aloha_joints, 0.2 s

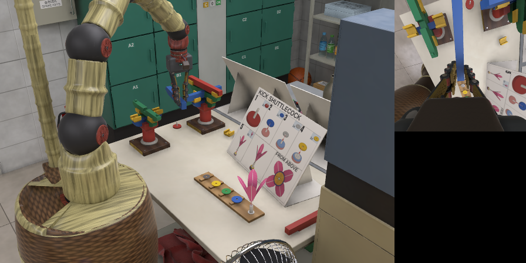R joints -40 20 27 80 0 52 -44, 510 406 250, -1 0 -100, 99 -10 -1, 19. Torso joints 291. Base. Camera -177 -1082 983, 40 79 -47, 88 -47 -3
[-0.700, 0.356, 0.476, 1.399, 0.003, 0.912, -0.770, 0.14, 0.291, 0.000, 0.000, 0.000]

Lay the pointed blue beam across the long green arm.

[-0.729, 0.369, 0.469, 1.381, 0.004, 0.920, -1.008, 0.08, 0.291, 0.000, 0.000, 0.000]
